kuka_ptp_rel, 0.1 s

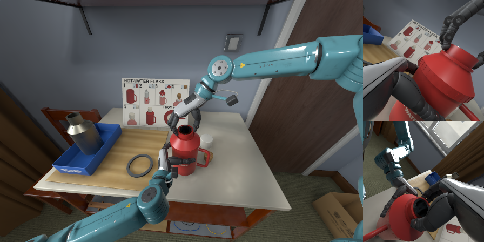R joints 139 46 -128 105 -40 48 134, 478 -153 219, -1 0 -100, 17 99 0, 50, tips 14 14 124, 21 79 125, 4 78 125. L joints 53 12 -82 109 -26 -63 152, 482 -140 110, 36 -89 -27, -93 -37 -1, 96, tips 16 19 120, 22 -97 127, 5 -96 126. Torso joints 243. Base. Head -20 37. Camera 176 -29 510, 75 -27 -61, -34 -94 0

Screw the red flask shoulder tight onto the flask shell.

R: GRIP(36.6)
R: SET_thumb({thumb_x -2.0, thumb_y -13.1, thumb_z 2.0})
R: SET_index({index_x 1.0, index_y 8.0, index_z 1.0})
R: SET_middle({middle_x -0.1, middle_y 5.0, middle_z 1.0})
L: GRIP(85.7)
